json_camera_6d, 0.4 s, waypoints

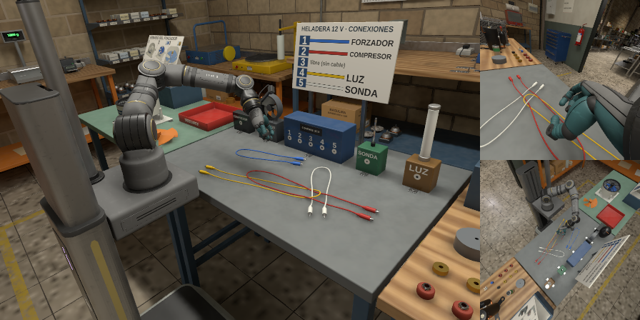R 109 -72 1059, 61 77 21, -27 45 -85, 13, tips 14 21 91, 14 56 92, 5 36 62. Base. Camera 573, -9 -89 -46
{"arm": {"position": [0.109, -0.072, 1.059], "rotation": [0.747, -0.462, -0.478, -0.269, 0.447, -0.853], "gripper": 0.013, "thumb": [0.014, 0.021, 0.091], "index": [0.014, 0.056, 0.092], "middle": [0.005, 0.036, 0.062]}, "base": [0.000, 0.000, 0.000]}

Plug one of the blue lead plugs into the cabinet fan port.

{"arm": {"position": [0.158, -0.060, 1.149], "rotation": [0.816, -0.467, -0.341, -0.029, 0.556, -0.831], "gripper": 0.012, "thumb": [0.015, 0.022, 0.090], "index": [0.014, 0.057, 0.091], "middle": [0.005, 0.036, 0.063]}, "base": [0.000, 0.000, 0.000]}
